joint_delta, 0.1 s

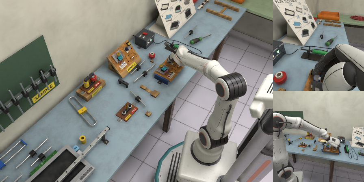R joints 53 -2 122 -60 28 106, 387 -505 73, 47 -22 -85, -40 -92 1, 14, tips 22 48 176, 33 83 178, 6 84 177, -14 61 79, -31 59 72. Torso joints 270. Base. Camera 248 737 1257, 18 -60 -78, -96 -29 1

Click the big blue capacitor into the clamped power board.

R498514510470490542486t505545479i496477490m501478488r500500500l501500501 T499 B500500500
